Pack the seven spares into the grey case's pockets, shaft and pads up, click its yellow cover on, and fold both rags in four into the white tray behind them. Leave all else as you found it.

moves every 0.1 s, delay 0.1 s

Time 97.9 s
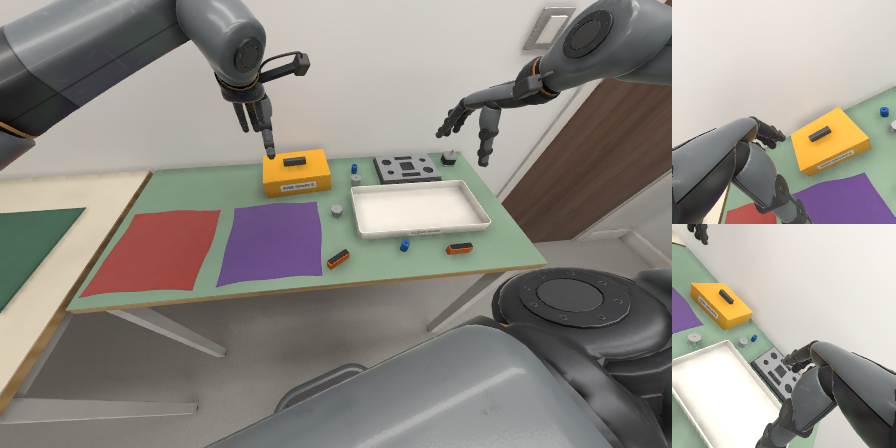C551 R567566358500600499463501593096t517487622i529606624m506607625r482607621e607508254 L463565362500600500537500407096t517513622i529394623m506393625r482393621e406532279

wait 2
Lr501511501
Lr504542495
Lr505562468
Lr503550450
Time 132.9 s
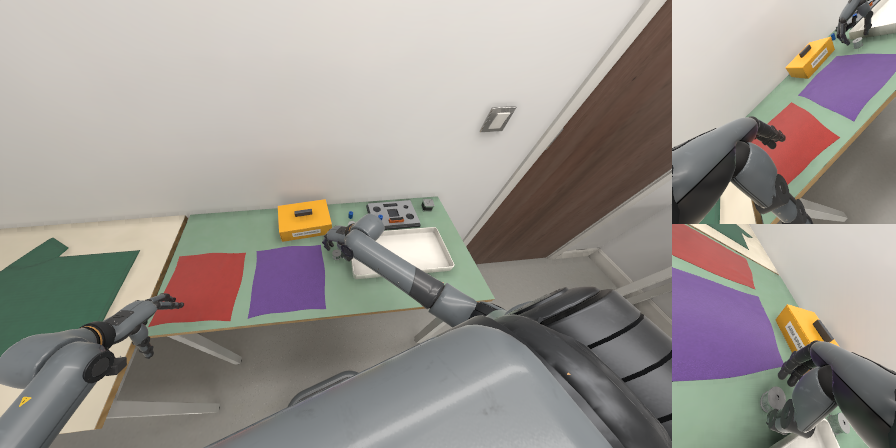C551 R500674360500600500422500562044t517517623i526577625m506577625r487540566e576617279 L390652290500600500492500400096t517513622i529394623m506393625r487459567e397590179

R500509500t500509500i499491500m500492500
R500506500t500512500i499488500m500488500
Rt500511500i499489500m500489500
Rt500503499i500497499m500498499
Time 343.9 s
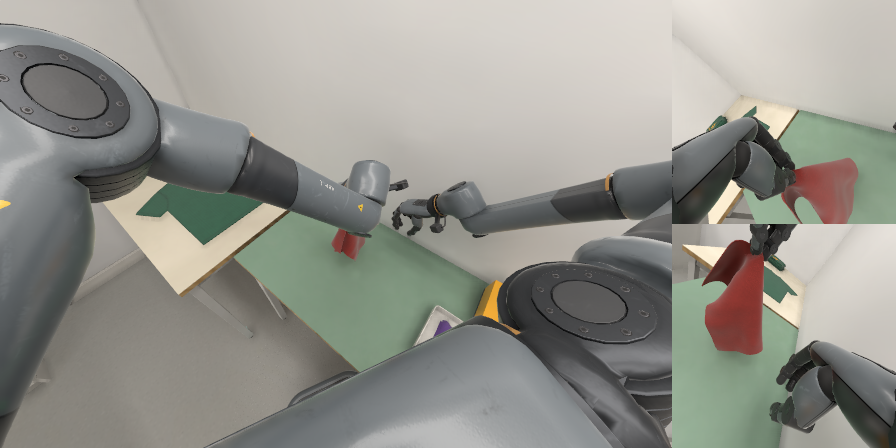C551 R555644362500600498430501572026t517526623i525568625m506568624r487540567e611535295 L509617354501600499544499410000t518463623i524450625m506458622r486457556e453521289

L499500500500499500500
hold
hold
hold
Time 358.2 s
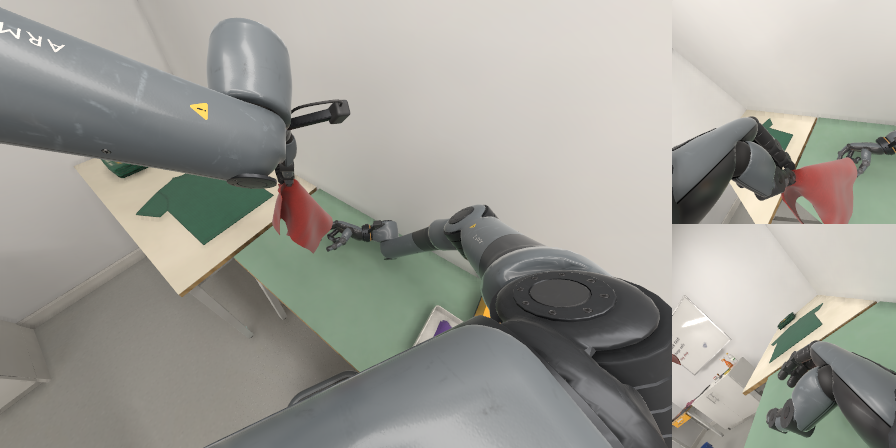C551 R491661360421518441440501580042t517517624i526576625m506575624r487540567e570589318 L478569336500600499529499404000t518463623i524450625m506457622r486457556e421486255

hold
R505490500500501499500t500496500i500504500m500505500
R511479500502501497500t500492500i501508500m500509500
R516468500504501496500e533462506
R518461498504501495500
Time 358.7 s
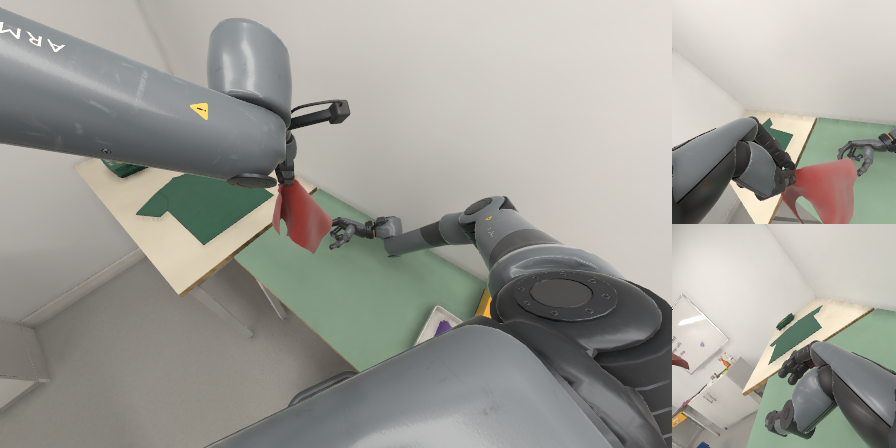C551 R494655360421521442441501581053t517512624i527582625m506582624r487540567e576584319 L478569336500600499529499404000t518463623i524450625m506457622r486457556e421486255

R520457498504501494500
R520457498504500494500
R517457497504500495500
R515456496504500495500
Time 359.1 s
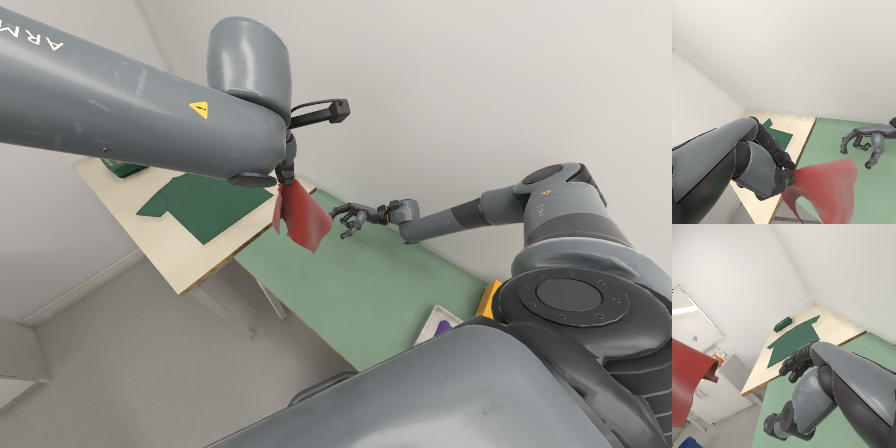C551 R502637360423532445442501582058t517510624i527584625m506584624r487540567e591565318 L478569336500600499529499404000t518463623i524450625m506457622r486457556e421486255

R510455494504500494500
R504455492504500494500
R498455490504500495500
R493459488504500495500
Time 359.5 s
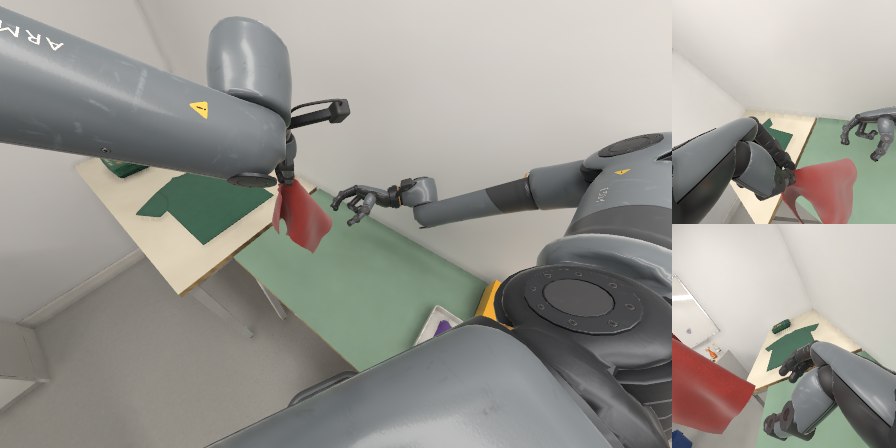C551 R505618357426542448443501582058t517510624i527584625m506584624r487540567e601548311 L478569336500600499529499404000t518463623i524450625m506457622r486457556e421486255

R486471485503499496500
R480486484502499498500
R480500486
R483508488500500500500
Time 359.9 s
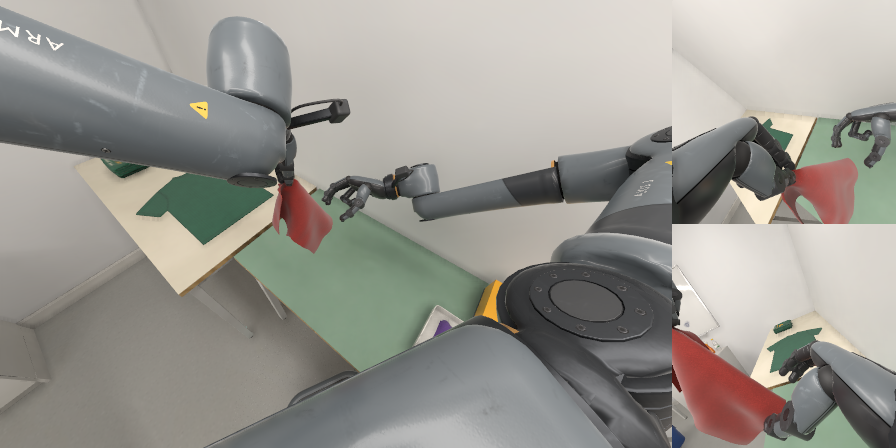C551 R499608351428548450442500582058t517510624i527584625m506584624r487540567e605540306 L478568336500600499529499404000t518463623i524450625m506457622r486457556e421486255

R485509490
R488508492
R493504494
hold
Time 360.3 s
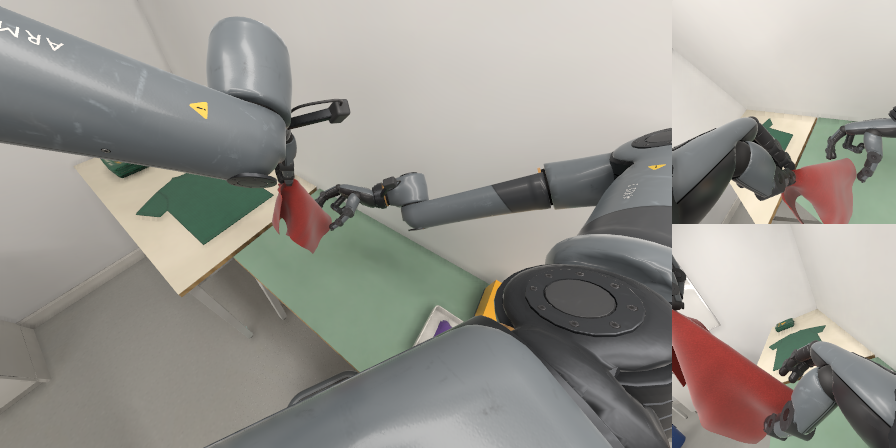C551 R493612346428548449442500582058t517510624i527584625m506584624r487540567e604544307 L478569336500600499529499404000t518463623i524450625m506457622r486457556e421486255

R500500500
hold
hold
hold
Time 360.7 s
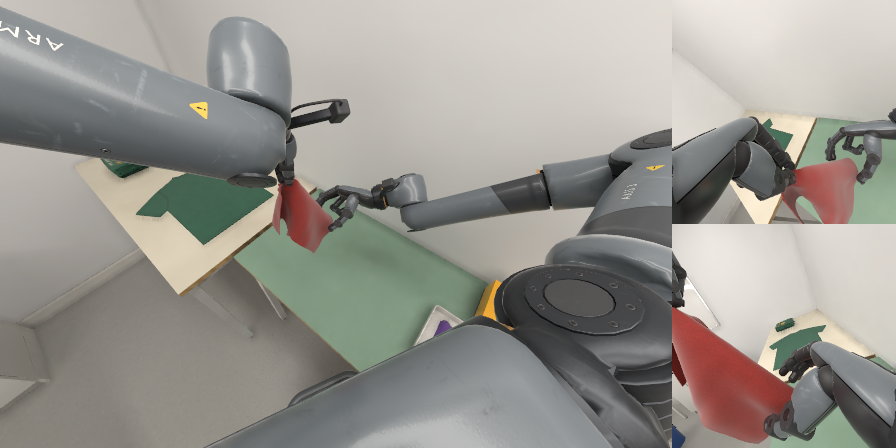C551 R493612346428548450443500582058t517510624i527584625m506584624r487540567e604544308 L478569336500600499529499404000t518463623i524450625m506457622r486457556e421486255

Rt500505500i500496500m500496500
Rt500506500i500495500m500495500
Ri500495500m500495500
Rt500504500i500495500m500495500
Rt500504500i500495500m500495500
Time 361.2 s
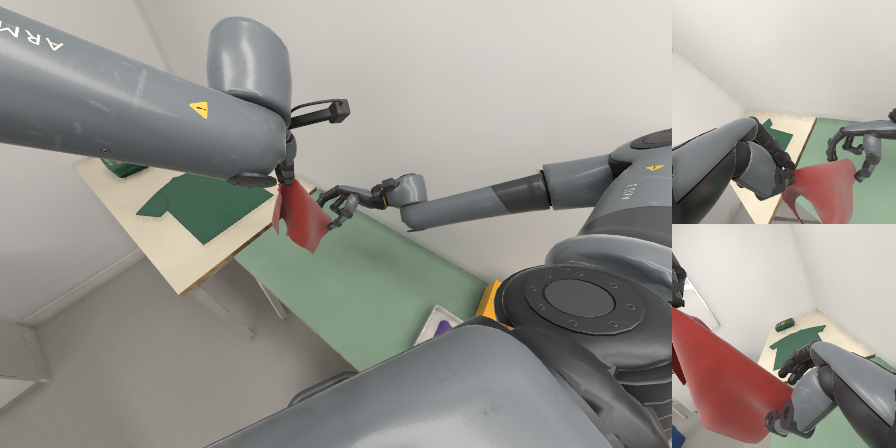C551 R493612346428548450443500582050t517514624i527580625m506580624r487540567e604544308 L478569336500600499529499404000t518463623i524450625m506457622r486457556e421486255

Ri500495500m500495500
Rt500504500i500495500m500495500
Rt500504500i500495500m500495500
Rt500504500i500495500m500496500
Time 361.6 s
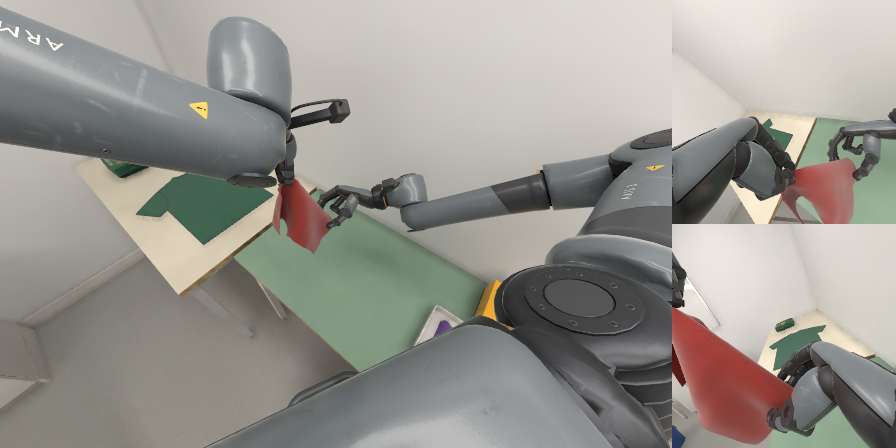C551 R493612346428548450443500582038t517519624i526573625m506573624r487540567e604544308 L478569336500600499529499404000t518463623i524450625m506457622r486457556e421486255

Rt500504500i500495500m500496500
Rt500504500i500495500m500496500
Rt500505500i499495500m500496500
Rt500505500i499495500m500496500
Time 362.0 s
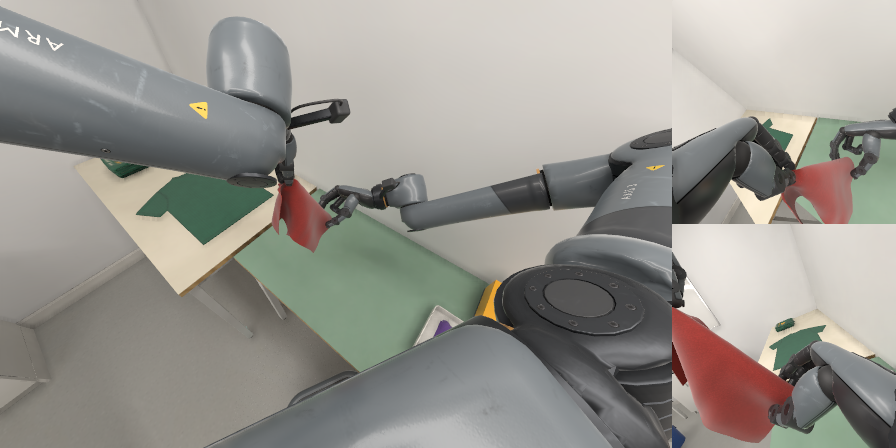C551 R493612346428548450443500582028t517523624i525567625m506568624r487540567e604544308 L478569336500600499529499404000t518463623i524450625m506457622r486457556e421486255

Rt500505500i499494500m500495500
Rt500505500i499494500m500495500
Rt500505500i499494500m500495500
Rt500505500i499494500m500495500
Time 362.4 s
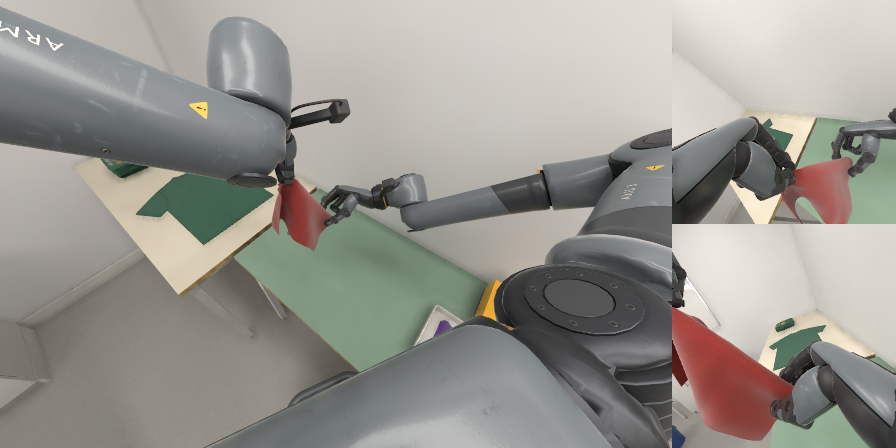C551 R493612346428548450443500582015t517529624i525560625m506562624r487540567e604544308 L478569336500600499529499404000t518463623i524450625m506457622r486457556e421486255

Rt500505500i499494500m500495500
Rt499505500i499493500m500495500
Rt499505500i499493499m500495500
Rt500505500m500495500
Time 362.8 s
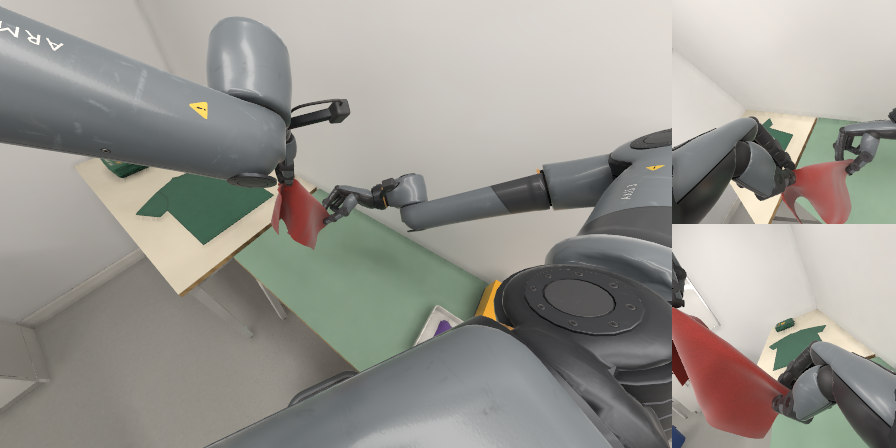C551 R493612346428548450443500582003t517535624i524553625m506556625r487540567e604544308 L478569336500600499529499404000t518463623i524450625m506457622r486457556e421486255

Rt501502499i500497499m500495500
Rm500495500
Rt501507498i500496499m500499499
Rt502519494i499491496m500495496r500500498
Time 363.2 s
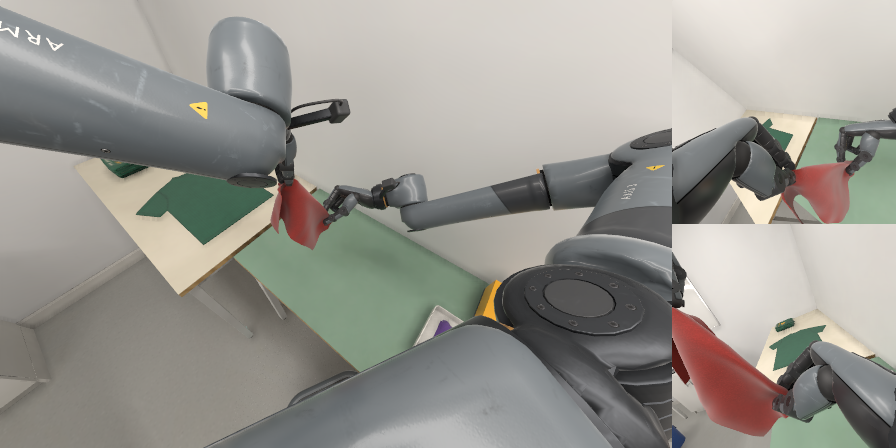C551 R493612346428548450443500582000t516534624i524552625m506551625r487540567e604544308 L478569336500600499529499404000t518463623i524450625m506457622r486457556e421486255

Rt504529489i499485494m500490493r500500497
Rt505533485i499482492m500487492r500500497
Rr500500497
Rr500500497
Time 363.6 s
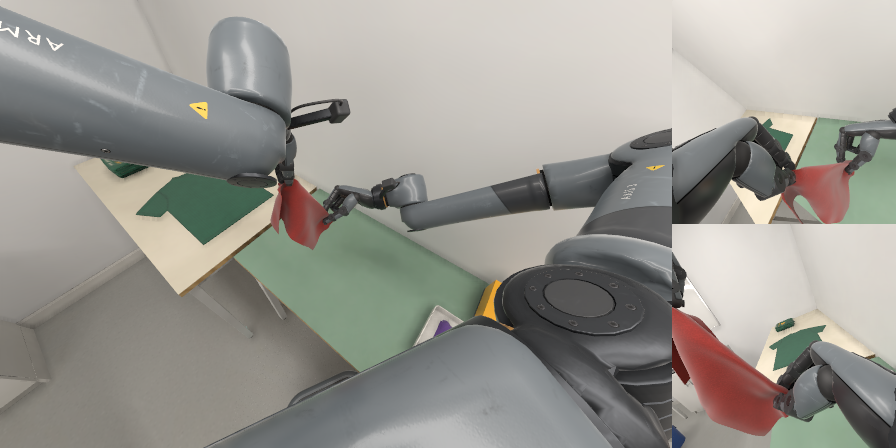C551 R493612346428548450443500582000t516537624i524553626m506551624r487540564e604544308 L478569336500600499529499404000t518463623i524450625m506457622r486457556e421486255

Rr500500497
Rr500500497
hold
Rr500501497
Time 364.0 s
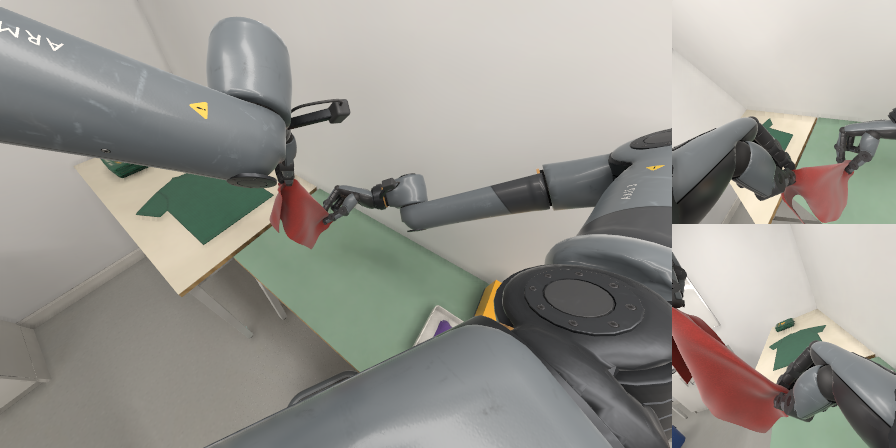C551 R493612346428548450443500582000t515538624i524553626m506551624r487540560e604544308 L478569336500600499529499404000t518463623i524450625m506457622r486457556e421486255

hold
hold
Rr500501499
hold
Rr500501499
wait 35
R500505506502499496500 L495509502
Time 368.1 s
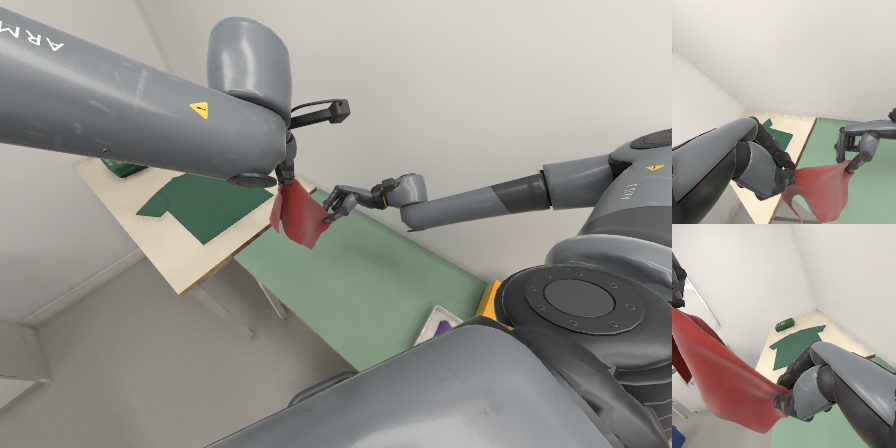C551 R493612346428548450443500582000t515538624i524553626m506551624r486543556e604544308 L478569336500600499529499404000t518463623i524450625m506457622r486457556e421486255

R501510513505499493500e493496508 L491519505500499500500
R500515519507499490500 L487528509500498500500
R500518522508499488500 L483534512500497500500
R500519524509498487500 L483538512500497500500e499514517
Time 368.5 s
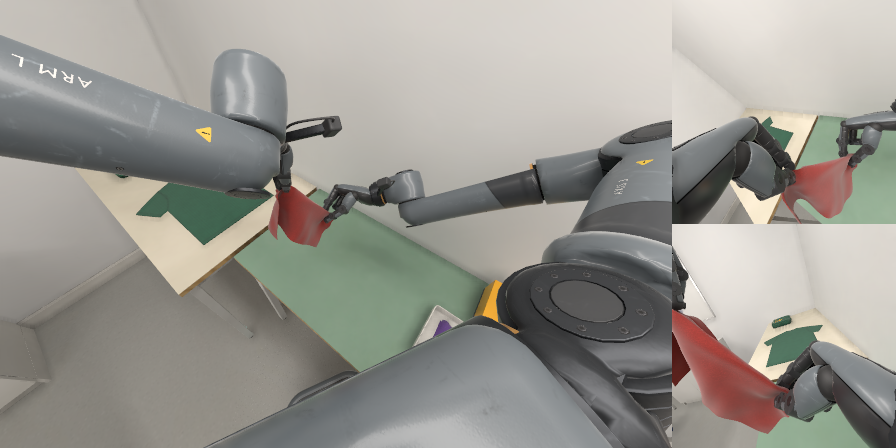C551 R493616351434557452442500581000t515538623i524552625m506551624r486543556e601543311 L475576338500600499530499405000t518463623i524450625m506457622r486457556e420488258

R500519524510498487500 L484538512500497500500e500514518
R499518523510498487500 L485538512e499517519
R499517522510499487500 L484539511501497500500
R498516522510499487500 L485540512501497500500
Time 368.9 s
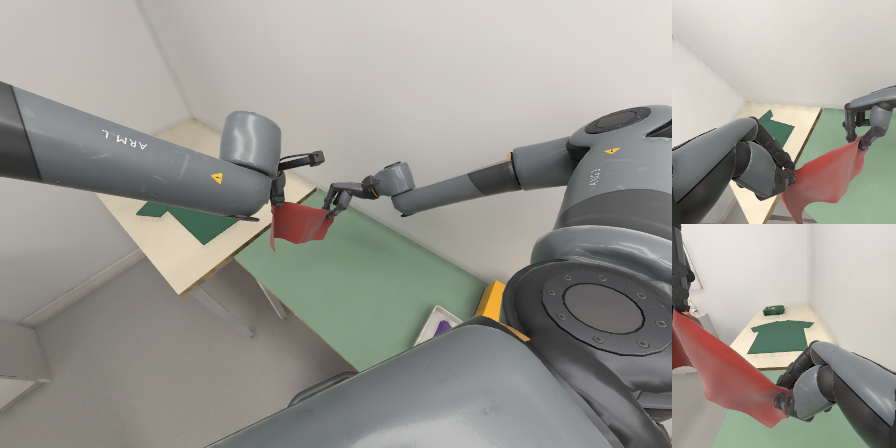C551 R494625362448575460439500579000t515538623i524552625m506551624r486543556e594542317 L468593343500600499534499406000t518463623i524450625m506458622r486457556e419495266

R497516521510499487500 L486540513500497500500
R496516521510498487500 L487540513500497500500e500525520
R496516521510498487500 L487541513501497500500e501526519
R495516520510499487500 L488541514501498500500e500530518
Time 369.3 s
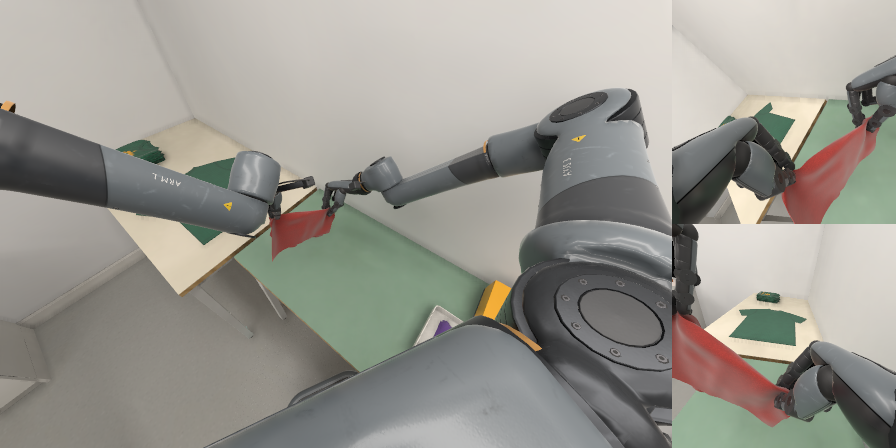C551 R493633371465589471437501578000t515538623i524552625m506551624r486543556e584540323 L462610348500600498538498408000t518463623i524450625m506458622r486457556e419506275

R494516519510499487500 L488542514501497500500e500532517
R493515519510498487500 L489542514500497499500e496539516
R493515518510498487500 L490542515500497499500e492543513
R493515516510499488500 L491539514501498500500
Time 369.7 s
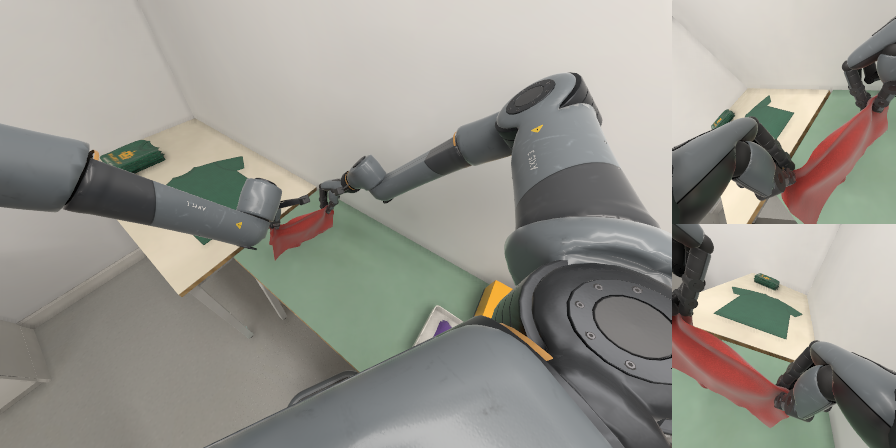C551 R492641381483597484435501576000t515538623i524552625m506551624r486543556e571538329 L457629355501600499542498409000t518463623i524450625m506458622r486457556e418521283

R494513515509499490500 L492534512501498500500
R496509512507499492500 L495526509e498529505
R498506507504499495500 L496517506500499500500e495525502
R499503503502500497500 L497509503e497515501
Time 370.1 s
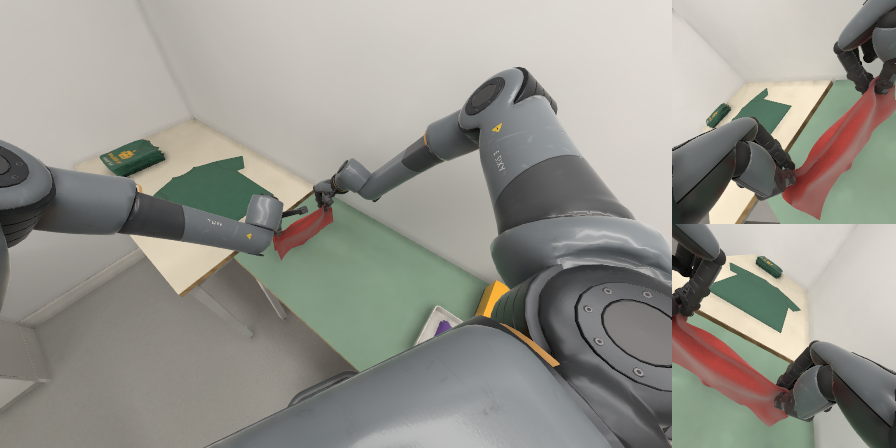C551 R490647388499600496434502575000t515538623i524552625m506551624r486543556e560538332 L454644360501600499545498410000t518463623i524450625m506458622r486457556e418536286

R500500501501500499500 L498502500501499501500e498506500
L499499499e500500500
Le500499500
hold
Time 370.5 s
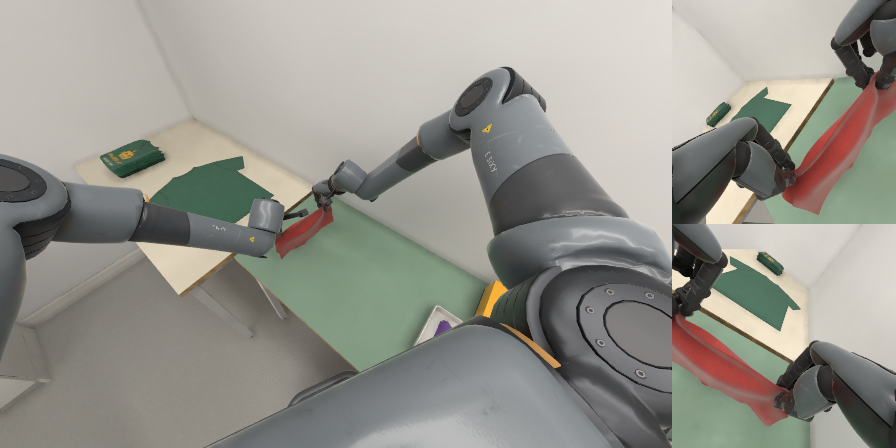C551 R489648389501600498434502575000t515538623i524552625m506551624r486543556e557538333 L453646361501600500546499411000t518463623i524450625m506458622r486457556e417540287

hold
hold
hold
hold
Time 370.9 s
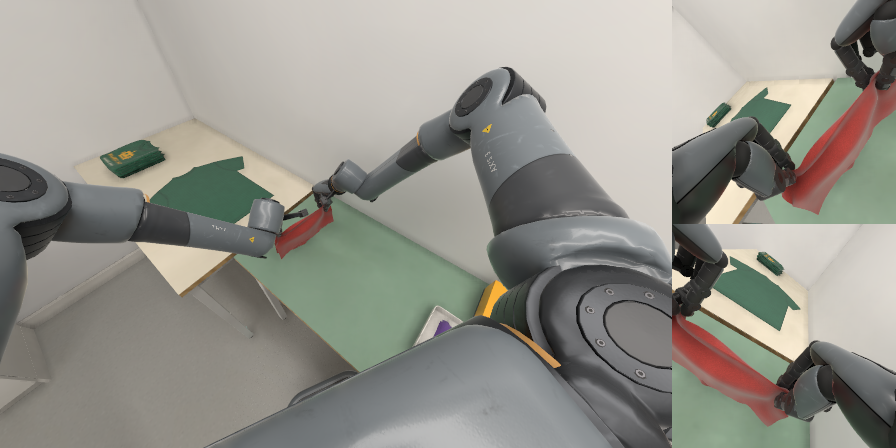C551 R489648389501600498434502575000t515538623i524552625m506551624r486543556e557538332 L453646361501600500545499411000t518463623i524450625m506458622r486457556e417540287

hold
hold
hold
hold
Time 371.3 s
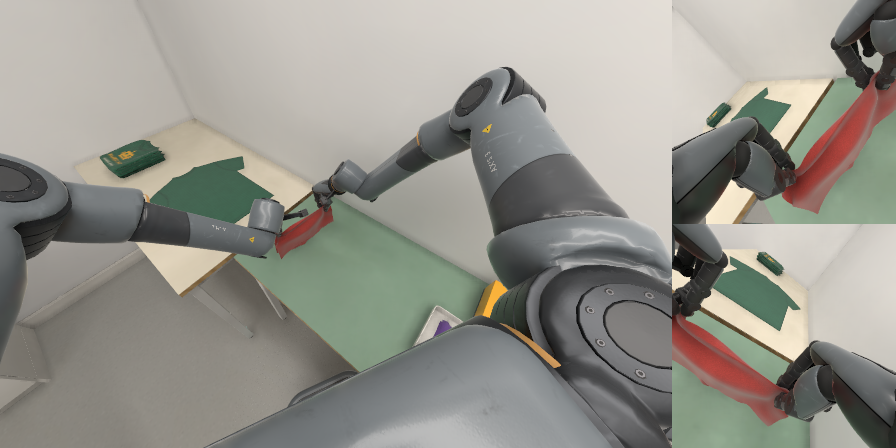C551 R489648389501600498434502575000t515538623i524552625m506551624r486543556e557538333 L453646361501600500545499411000t518463623i524450625m506458622r486457556e417540287

hold
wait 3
R503509496 L502509496
R507519491 L506520491
R513526483 L512526483
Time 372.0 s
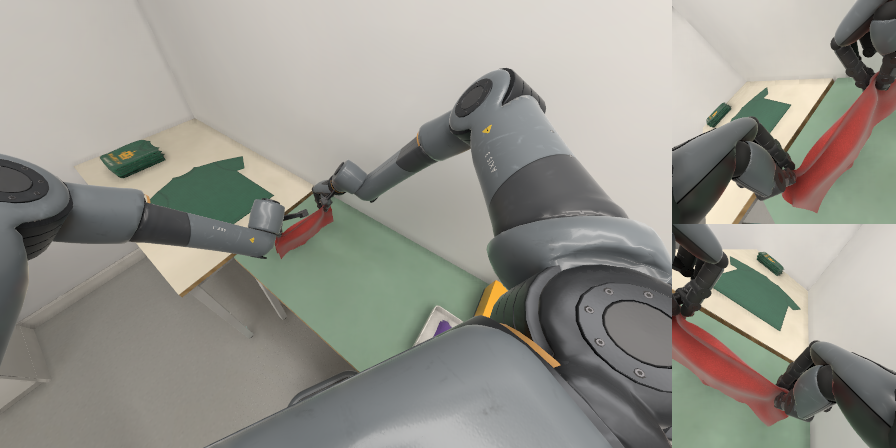C551 R490649388501600499434502575000t515538623i524552625m506551624r486543556e558539333 L454648361501600500546499411000t518463623i524450625m506458622r486457556e417541287

R519528475 L518527476
R524525468501500501500 L522524469501500501500e507516503
R525521465502500502500 L525521465502500502500
R523520468505500505500 L522521468505500504500e505527500
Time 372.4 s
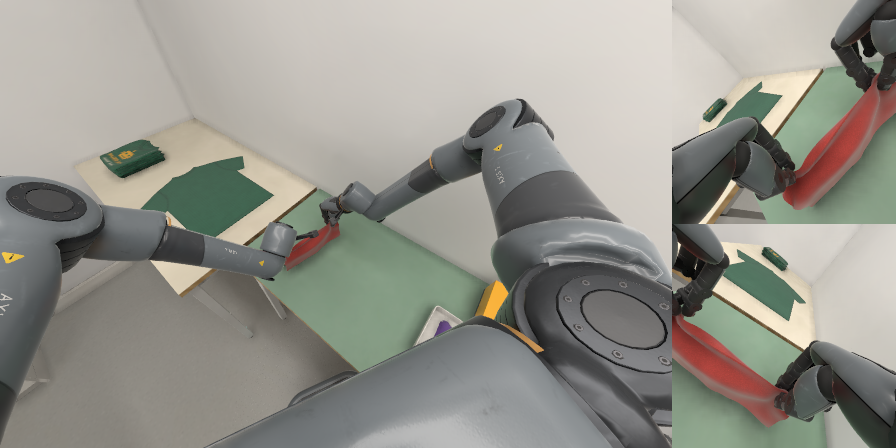C551 R497660378501600499434502575000t515538623i524552625m506551624r486543556e568548331 L461659351501600500546500411000t518463623i524450625m506458622r486457556e419549288

R520522473508500507500 L519523473508500506500e502540496
R517522478509500507500 L515523478509500506500e504543494
R516522480509500507500 L514523480509500507500e508542493
R515521481510500508500 L513521481509500507500e509544489
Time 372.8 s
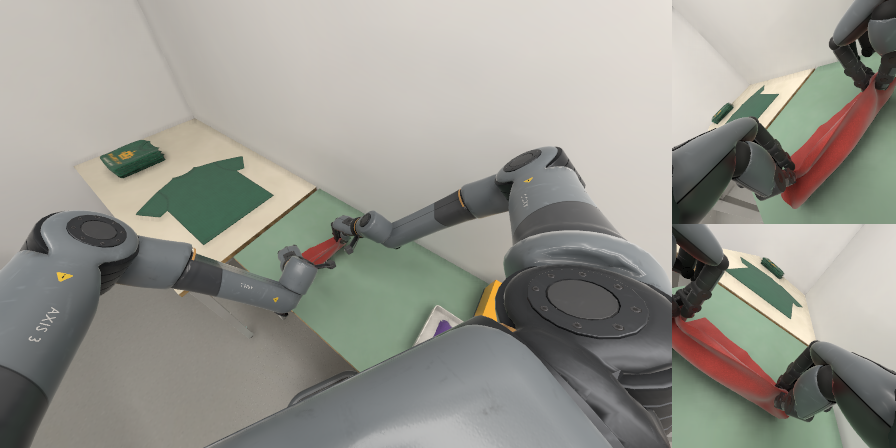C551 R504669366493599509434488574000t515538623i524552625m506551624r486543556e585563322 L469668339493599510545512412000t518463623i524450625m506458622r486457556e421563287

R516520480510500508500 L514521479509500507500e509546485
R516516479509500507500e516520478 L514516479509500507500e510541485
R515511480507500506500 L514512480508500506500e511534486
R514507482506500505500 L512508483507500504500e509529486
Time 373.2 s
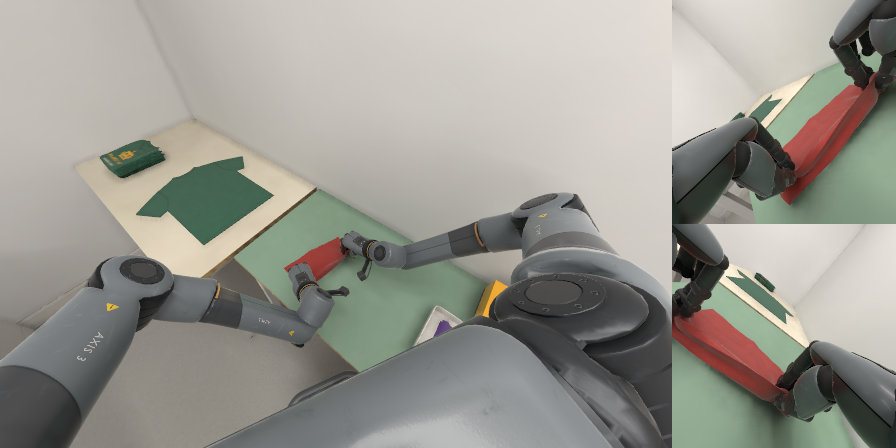C551 R510677359483596523437471572000t515538623i524552625m506551624r486543556e594576312 L475676332483596523543528415000t518464623i524450625m506458622r486457556e425582282

R511504486505500504500 L509504487505500503500e506522487
R507503492 L505503492503500502500e504513492
R503501497 L501502497e502506497
hold
